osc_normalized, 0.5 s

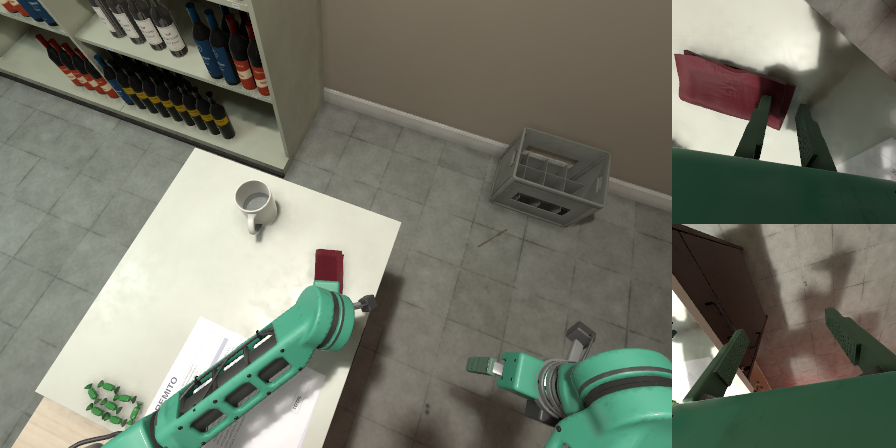R 316 -252 967, 0 0 -100, 0 -100 0, 104. L 326 71 824, 17 6 -98, -93 -32 -18, 32. Base. Head 22 69. Camera 252 21 1551, 34 14 -93, 38 -93 0

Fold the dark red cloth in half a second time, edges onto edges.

[0.000, 0.000, 0.000, 0.000, 0.000, 0.000, -1.00, 0.000, 0.000, 0.001, 0.003, -0.012, 0.002, 0.45, 0.000, 0.000, 0.000, 0.000, 0.000]
